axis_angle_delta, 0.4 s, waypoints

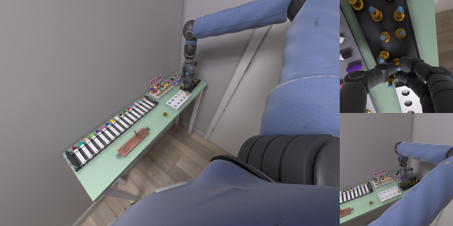R 738 -465 37, -2 -2 -100, -98 -17 3, 3, tips 0 -13 177, 15 16 178, -15 9 177. Base. Camera 126 -39 572, 58 -27 -77, -42 -91 0

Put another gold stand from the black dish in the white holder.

position: 0.1 0.0 0.9; gripper: 0.0; thumb: 0.0 0.2 -0.1; index: 0.0 -0.5 -0.1; middle: 0.0 0.0 0.0
base: 0.0 0.0 0.0
